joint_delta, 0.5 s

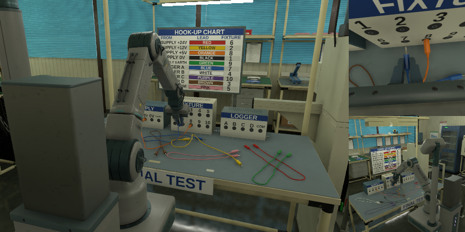R joints -5 35 -7 95 8 20 -3, 715 -3 64, 50 -2 -87, -5 -100 0, 10. Torso joints 414. Base. Camera -499 -311 466, 93 26 -28, 27 -96 0

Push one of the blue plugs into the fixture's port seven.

R508513511499501487488490 B500500500
